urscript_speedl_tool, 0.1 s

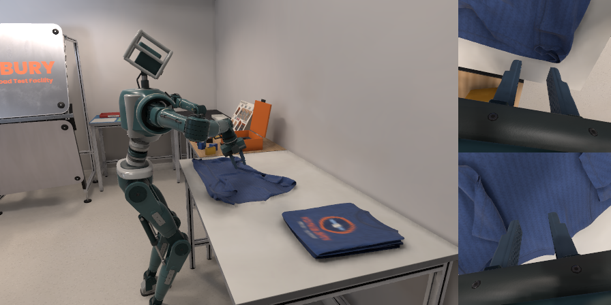R 49 455 1342, 33 94 11, 90 -35 27, 35. L -176 462 1769, 0 100 0, -96 0 -28, 33. Base. Camera 581, 0 28 96, 100 1 0

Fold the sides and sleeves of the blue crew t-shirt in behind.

speedl(in_tool([0.010, -0.146, 0.007, -0.06, 0.00, 0.00]), a=5) # right
rq_move(174) # right
speedl(in_tool([0.000, 0.000, 0.000, 0.00, 0.00, 0.00]), a=5) # left
rq_move(178) # left
set_base([0.000, 0.000, 0.00])
